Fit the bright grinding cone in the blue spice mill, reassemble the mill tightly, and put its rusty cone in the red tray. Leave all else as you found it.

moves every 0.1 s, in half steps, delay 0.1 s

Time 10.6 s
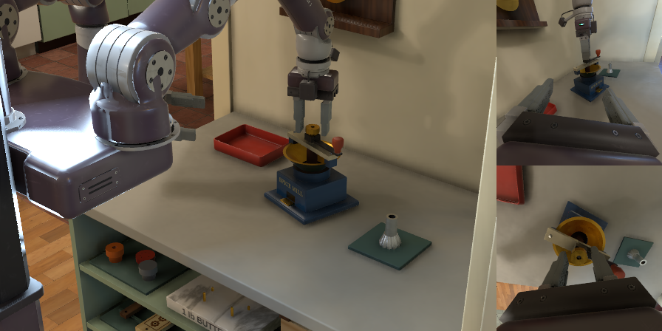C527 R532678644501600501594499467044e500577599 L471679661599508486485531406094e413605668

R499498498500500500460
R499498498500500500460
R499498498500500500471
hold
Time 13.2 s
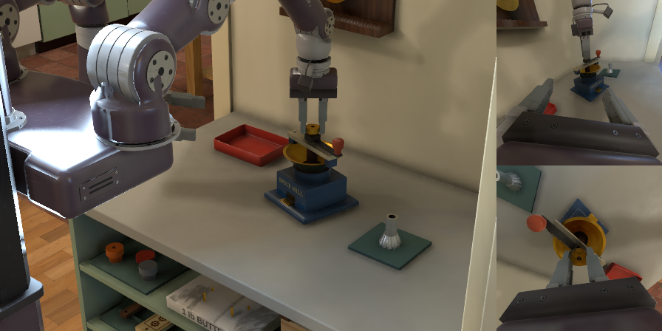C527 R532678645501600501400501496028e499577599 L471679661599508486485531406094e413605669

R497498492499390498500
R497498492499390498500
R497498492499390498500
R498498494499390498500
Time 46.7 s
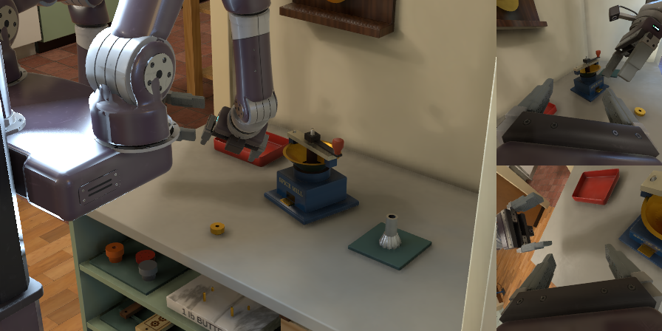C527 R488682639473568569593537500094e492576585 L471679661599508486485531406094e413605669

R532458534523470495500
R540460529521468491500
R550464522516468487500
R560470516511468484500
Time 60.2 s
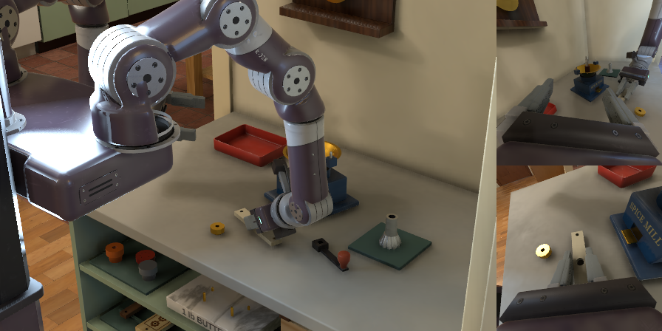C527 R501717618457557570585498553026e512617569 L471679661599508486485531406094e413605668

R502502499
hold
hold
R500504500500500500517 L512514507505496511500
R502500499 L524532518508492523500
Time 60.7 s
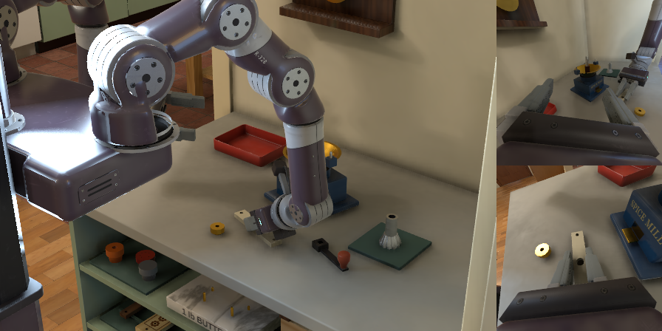C527 R501718619457557570585498553026e512618569 L471679661599508486485531406094e413605668

R502484499500502500500 L525542527511488531500
R506464498499506498500 L518546531512486533500
R522450493499516498500 L511544536515486533500
R541446490502526499500e496452472 L508540542517486534500
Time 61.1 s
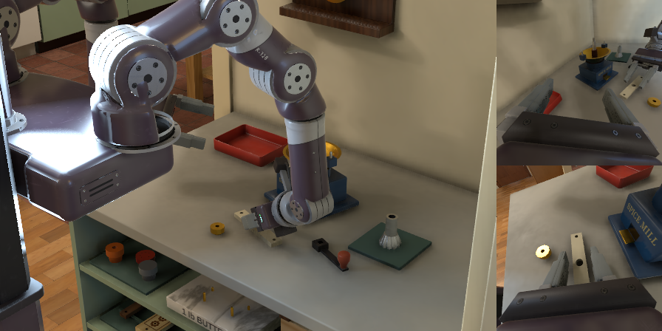C527 R502715618458557571586499552043e512615569 L476687666596527494485535407094e418602666

R560448485503534501500 L505536544519486533500
R573452484501536502500 L503536546519486533500
R578460481498536501500 L500534548519486533500
R581462481500536500500 L495526548517486534500
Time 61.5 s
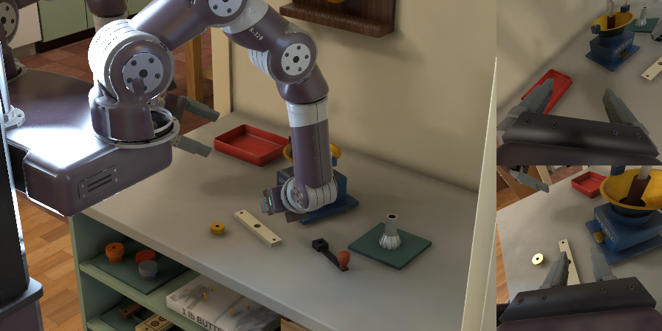C527 R514704616475557579595499531043e512605562 L477696675587548508484542411094e422599664

R581466478500536500500 L491522549516486535500
R583468477500536500522 L490518547516486535500
R585470476500538500500 L485514543514486536500
R585472476500538500532 L484512539511484536500
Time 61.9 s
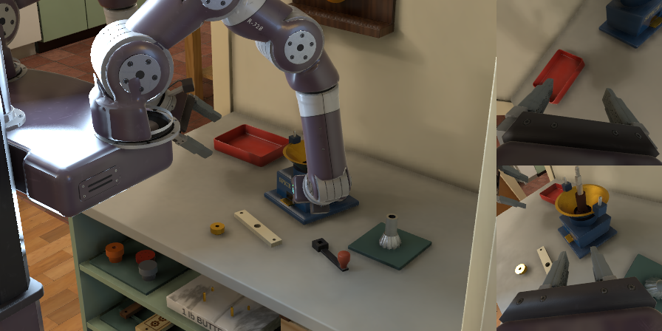C527 R531697611496557582600499505054e514598556 L476702686572566522481548415094e427595662

R585474476500538500500 L483508532507484536500
R579478478500534500500 L483502525504486536500
R550486485500522500500 L487498513501492523500
L495498503501496509500
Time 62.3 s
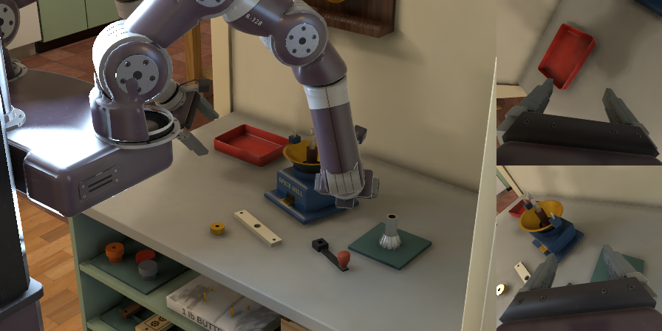C527 R549692606517557581598500479086e515594553 L473704693551580531477548415094e431590658

R500496500
hold
L497498499
R511498495500506500508 L494498499499498506500
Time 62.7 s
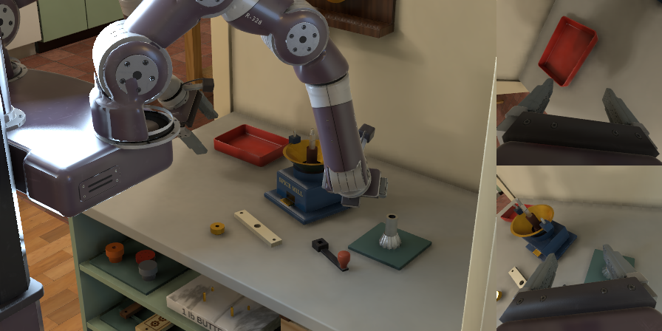C527 R552691606521557580597500475086e515594552 L473704693547582533477547415094e432589657

R545492485500520500500 L492496498496494519500
R571492478500530500500 L491490489491490530500
R575500476499532498500 L498486471482490531500
R558508479499526498500 L505482463480492527500
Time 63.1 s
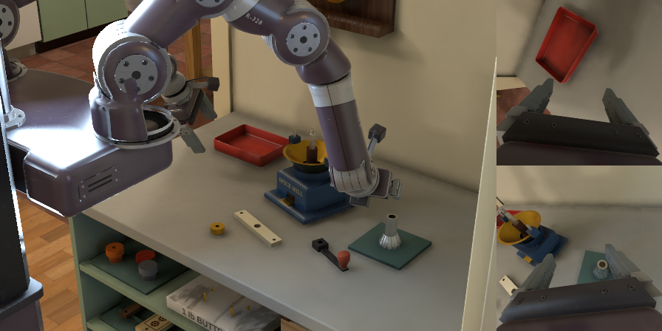C527 R560690603530557577593500464094e516594551 L471703693535588531475541412094e434587655

R530508488499516498500 L509484470483494518500
R509504496 L512488471485498507500
R499504498500502500500 L512490471487502501500
R499506498500502500500 L509490473488502500500
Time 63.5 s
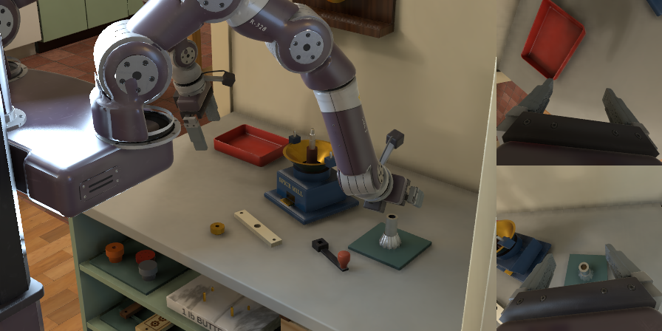C527 R568692600539557572588499452094e517597551 L474700686522595522474527407094e438583651

R499506498500504500500 L510490475488500500500
R500504500 L509490477489500502500
R500504500 L515486469487502501500
L535474444477504498500
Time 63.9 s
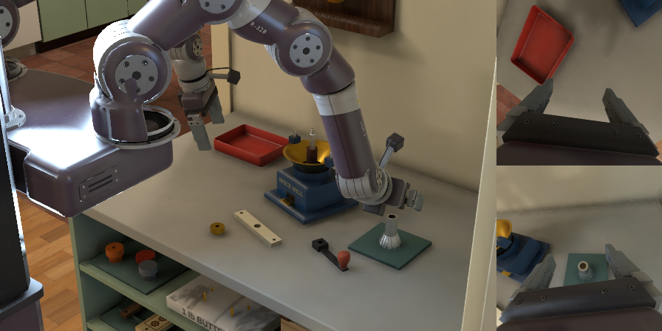C527 R569694600541557572587500451094e517598551 L476699681521597514474519405094e439581649

L554462422468506495500
L568454413465510487500
L572450416466510481500
L575446421470510476500
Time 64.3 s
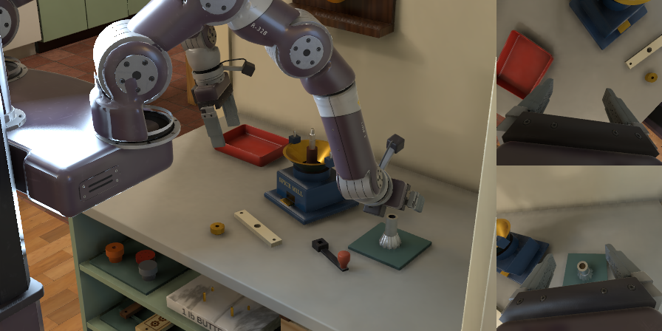C527 R569694600541557572587500451094e517599551 L487692667524597494470502405094e442578645

L580442429473510472500
L584440438479510468500
L588438448483508463500
L590440459488502460500
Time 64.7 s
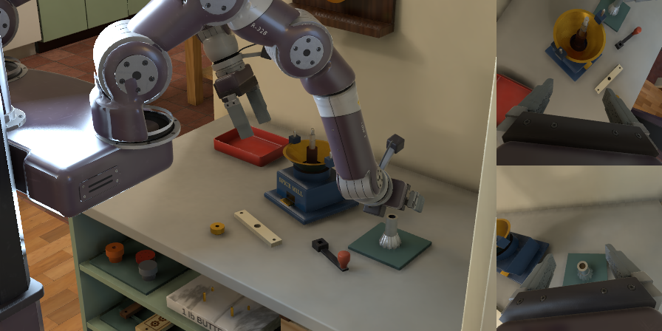C527 R569694600541557572587500451094e517599551 L504681652540588475463491408094e444576640

L590444466493498459500
L583454470494494461500
L575464473494490461500
L564478485495484463500
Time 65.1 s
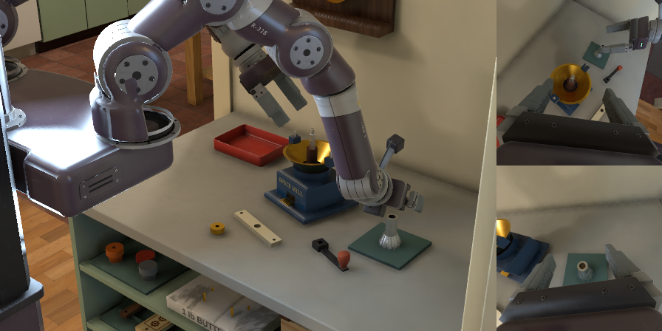C527 R569694600541557572587500451094e517599551 L523670644562573470461495408094e446576636

L549492499497480466500
L526508514499480477500
L509514521499484487500
L501510516498490494500
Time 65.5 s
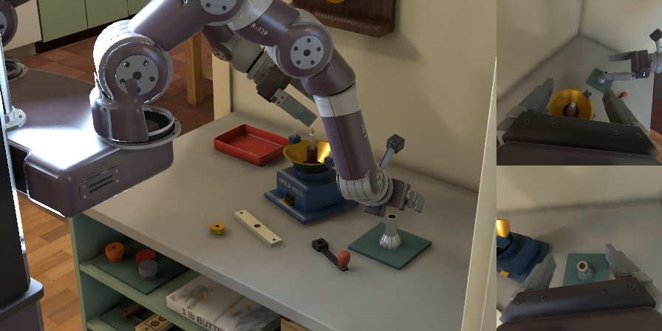C527 R569694600541557572587500451094e517598552 L534669643579557478472501404094e448582634

hold
hold
hold
hold
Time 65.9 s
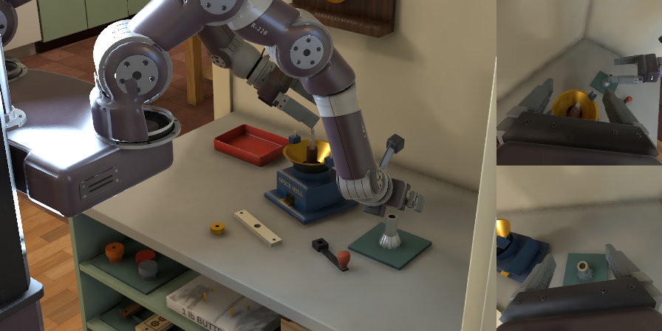C527 R569694600541557572587500451094e517599551 L534670645582554481476501403094e448584634

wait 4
R496496500 L496496498
R497496502
hold
hold
L496520498500500500460
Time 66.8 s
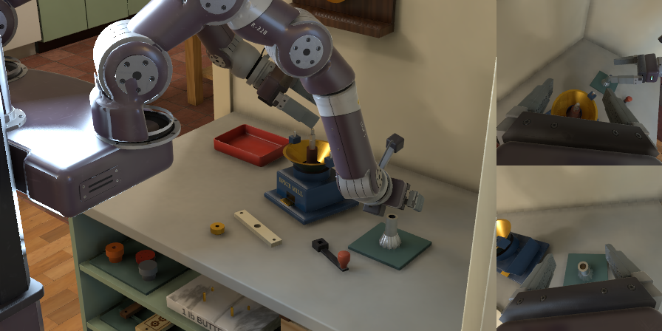C527 R569694601541557572587500451094e517598552 L534670644582554481476501403094e448584634

L495544496500500500460
L492564495500500500460
L492572495500500500486
L495566496
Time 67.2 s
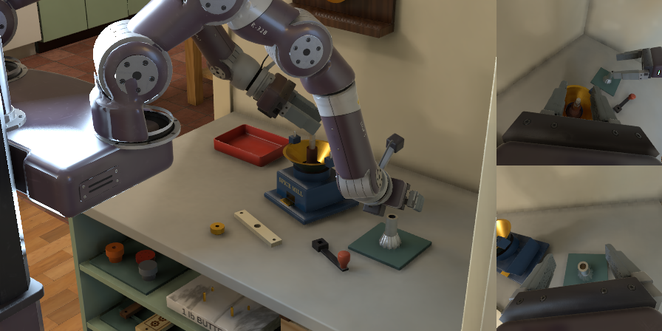C527 R569694601541557572587500451094e517598552 L534678644581555480476501403045e449591634

L496550498
L497534499
L497524499
L497512499
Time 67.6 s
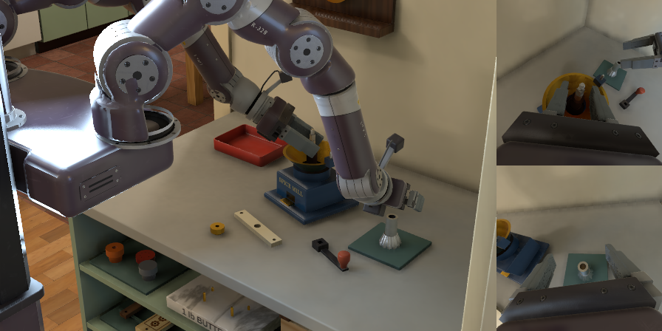C527 R569694601541557572587500451094e517598552 L533690643581555480476501403041e450602635

hold
hold
L496498500500500500460
hold
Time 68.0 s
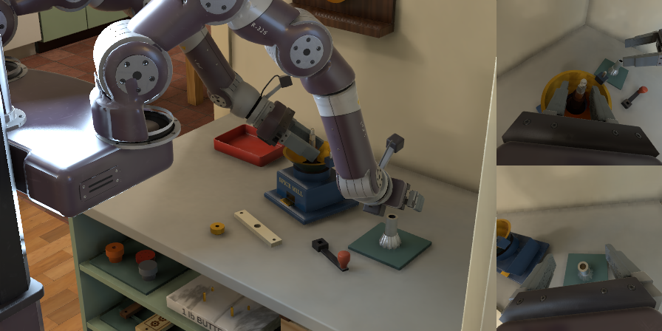C527 R569694601541557572587500451094e517598552 L533692643581555480476501403041e450604635

hold
L497498499
L497494499
L497480499
L497462499
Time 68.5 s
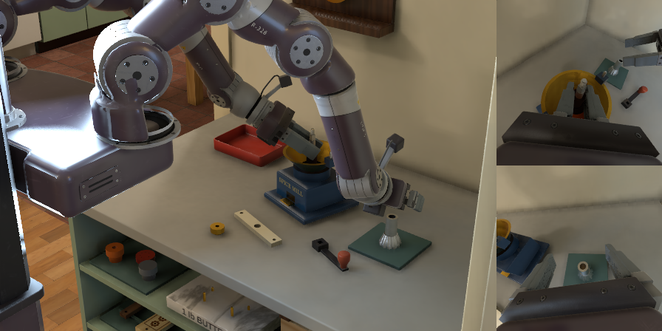C527 R569694601541557572587500451094e517598552 L533692643581555480476501403022e450604635

L496444498
L496434498
L496432498
L494434499
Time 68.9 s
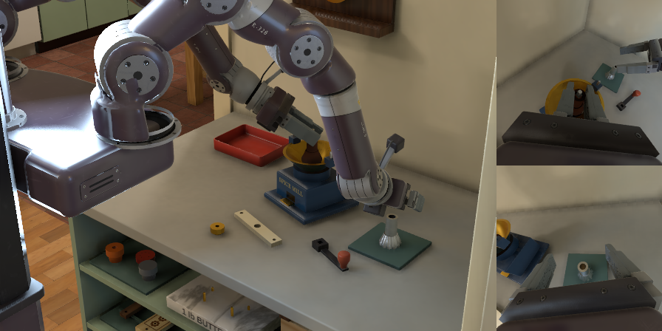C527 R569694601541557572587500451094e517598552 L533682643581555481476501403022e449594634

L494434499
L494436499
L496444498
L496456498
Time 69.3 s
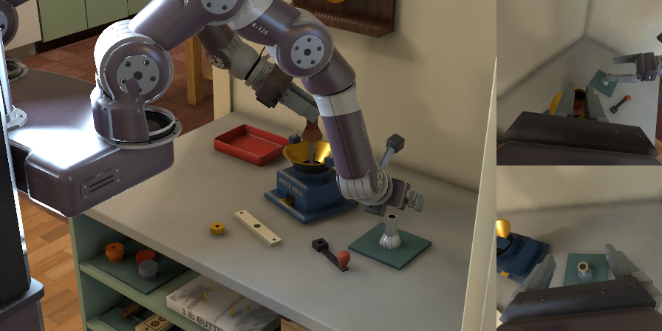C527 R569694601541557572587500451094e517598552 L533669643581555481476501403022e447582633

L499474498
hold
hold
hold
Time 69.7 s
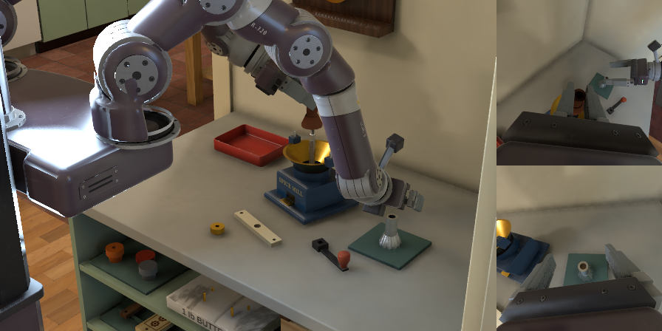C527 R569694601541557572587500451094e517598552 L533663643581555480476501403022e446578633

R498514501499500498460 L490484507500498500500
R501532502499500498460 L484474515500494500500
R501538502500502500467 L471476536500490500500
R498536501 L456490557500488500500
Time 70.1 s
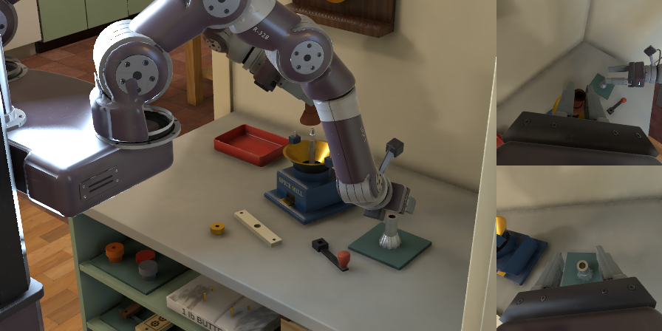C527 R569698601541557571587499451054e517602552 L532661645581555482478500402022e445575633

R497530499 L444502572499484498500
R497522499499500498460 L437512579499482498500
R497510499499500498460 L434520583500482500500
R497500499500500500479 L434524583500482500500
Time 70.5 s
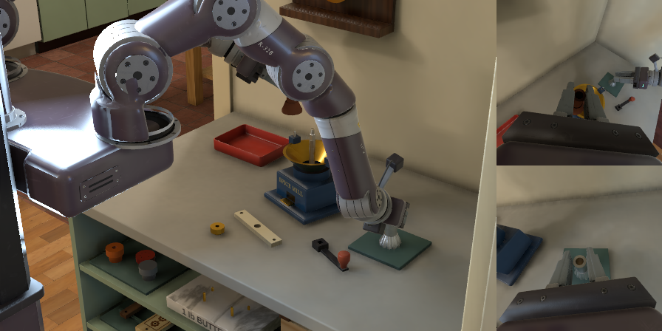C527 R570704601541557571587500450021e517609552 L521661659583555491489500401022e439573639

R497490499 L436530582500480500500
R497476499 L438530581500480500500
R497462499 L439528575501480502500
R497458499 L442526569500482500500
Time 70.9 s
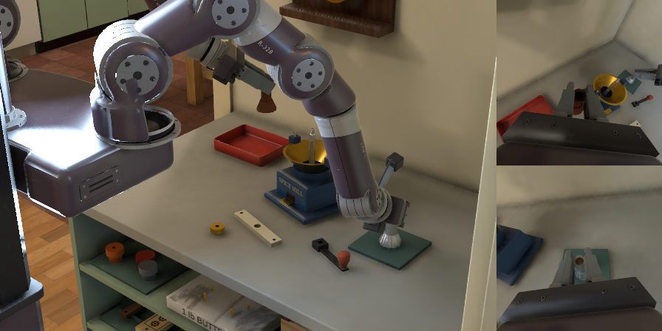C527 R570703601541557571587500450022e517607552 L508668676584555502502500400022e432577647

R497462499 L454518554500486500500
R497470499 L469512537500492500500
R497480499 L483506518
L493500504500498500500
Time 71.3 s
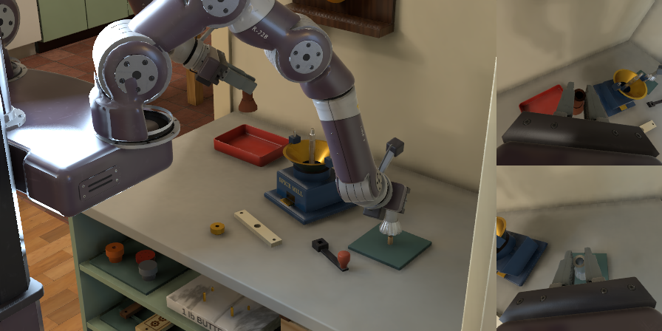C527 R569696601541557571587499450022e517600552 L499672687583555510512500401022e428581653

R500496500
hold
R497492499
R492474505500496500500 L497498499
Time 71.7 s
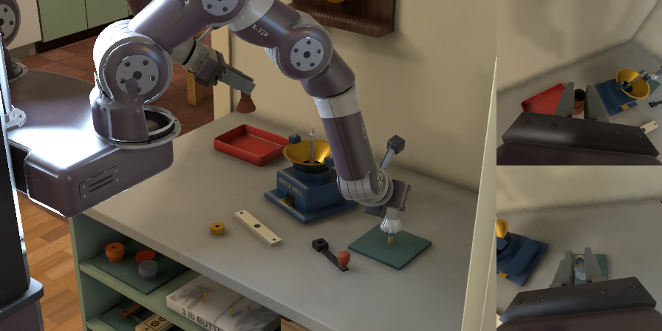C527 R569695601541557571587500450022e517600552 L498673688583555511513500401022e427581653

R483454518500492500500
R467436538500486500500
R454426554502482499500
R442424566502478499500
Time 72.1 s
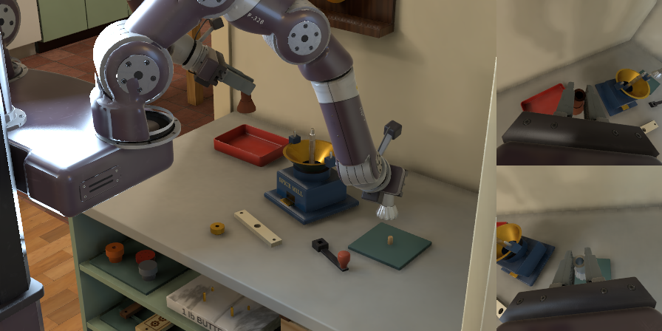C527 R566687605537557573589500455022e515592554 L499673688583555511513500401022e427581653

R438426573500478500500
R436430577500478500500
R434434578500476500500
R432438579502476499500
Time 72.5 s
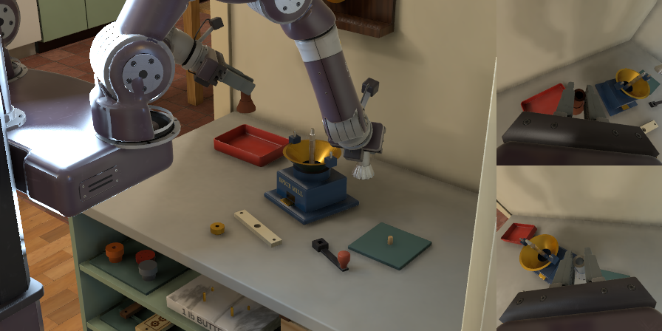C527 R554672620527557577595499468022e508579560 L498673688583555511513500401022e427581653

R432442579502478499500
R431448581500478500500
R433458577500478500500
R441476564501482502500
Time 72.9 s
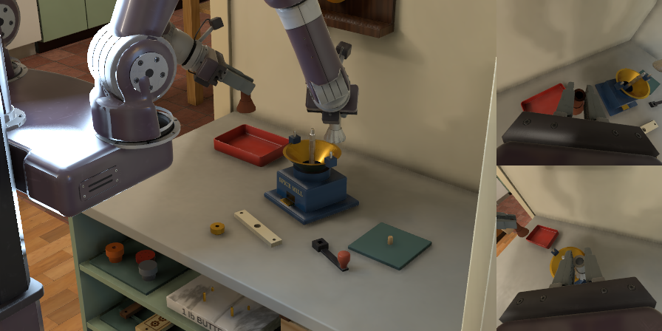C527 R541661637514557581599499483022e501570568 L498673688583555511513500401022e427581653

R457494547503488501500
R476510525502492499500
R491516508
R496510500500498500500
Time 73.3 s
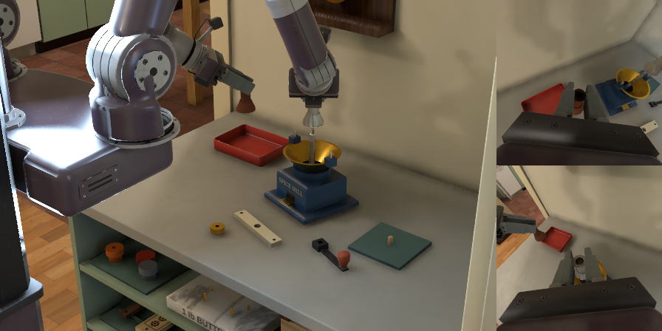C527 R532660648506557582600499493022e498570573 L498673688583555511513500401022e427581653

hold
hold
hold
hold
hold
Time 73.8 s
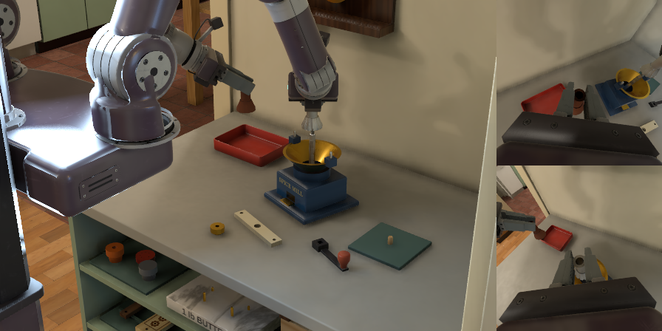C527 R532661648506557582600499494022e498571574 L498673688583555511513500401022e427581653

hold
hold
hold
R500498496
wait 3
R499498498
R502500499
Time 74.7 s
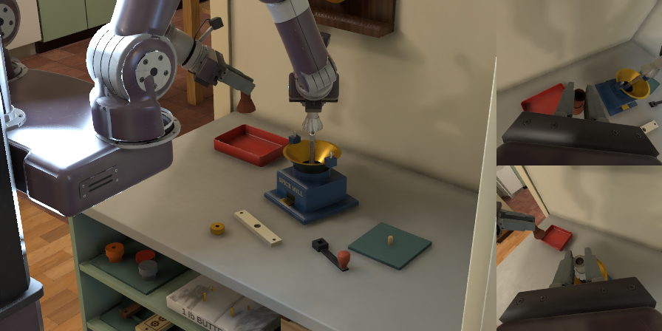C527 R532661648506557582600499494022e499571574 L498673688583555511513500401022e427581653

R502504499
R499508498
R498510497
R498508497
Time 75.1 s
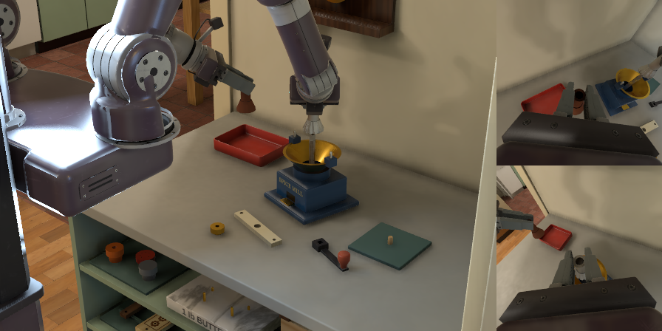C527 R532663648506557582600499494022e499573574 L498673688583555511513500401022e427581653

R499504498
hold
hold
hold
R496516498
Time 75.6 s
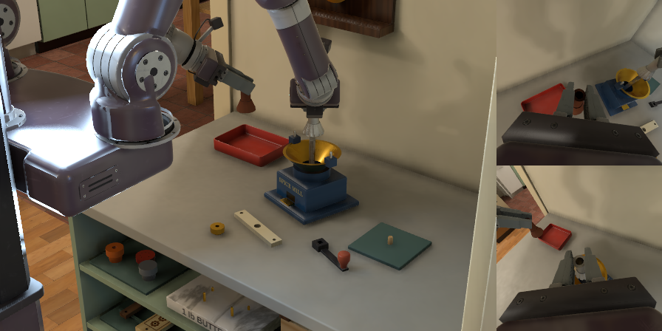C527 R532665648506557582600499494022e500574574 L498673688583555511513500401022e427581653

R496536498
R498550497
R501556497
R500560496
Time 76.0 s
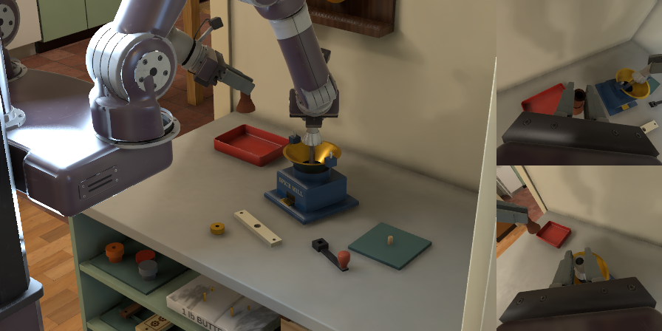C527 R532671648505557582600499494022e501580576 L498673688583555511513500401022e427581653

R500558496
R500556496
R498550497
R500536496
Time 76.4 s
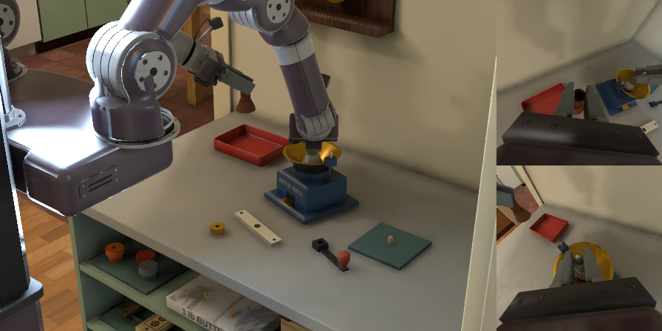C527 R532684648505557582600499494022e503591577 L498673688583555511513500401022e427581653

R500522496
hold
R500508496
hold
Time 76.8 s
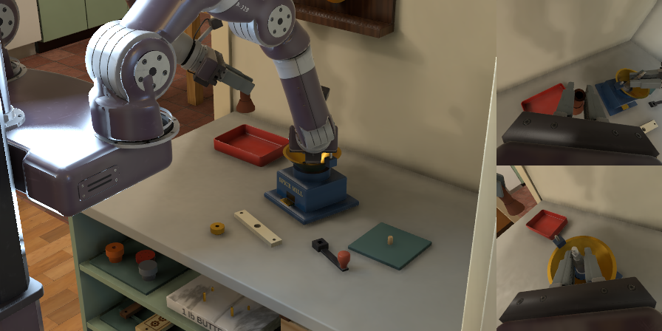C527 R532689648505556582600499494022e504596578 L498673688583555511513500401022e427581653

hold
R500504496
R498500497498500501521
hold
